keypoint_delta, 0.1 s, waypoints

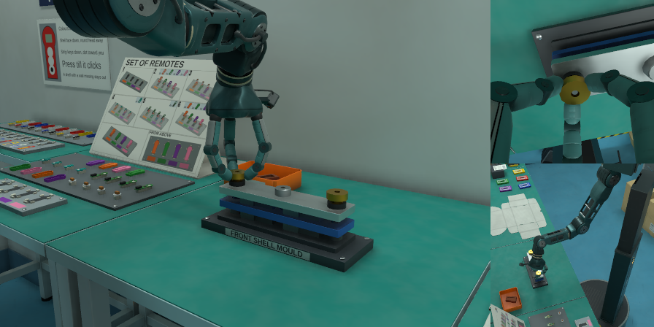R -18 217 773, 2 99 -12, 21 -12 -97, 23, tips 0 -19 150, 20 11 151, -15 9 150. Base. Camera 313, 0 25 97, 100 0 0

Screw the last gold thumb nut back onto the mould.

R508501500503498485478501512t500528483i462478470m534481471 B500500500
